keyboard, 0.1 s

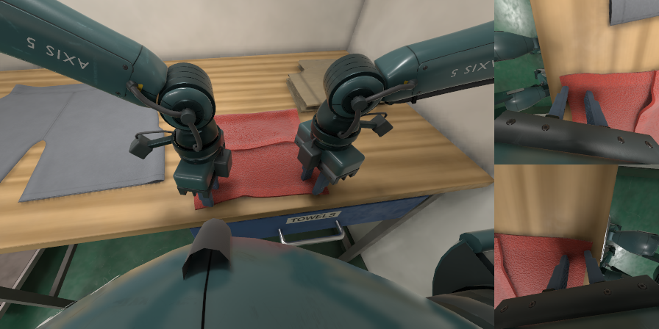R 134 341 240, 1 100 0, 42 -1 -91, 29. L -72 341 214, 0 100 -1, 16 1 99, 30. Base. Head -8 50. Camera 1177, 0 77 64, 100 0 0

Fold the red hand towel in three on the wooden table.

R> a1 w2 x7 L> w1 x10
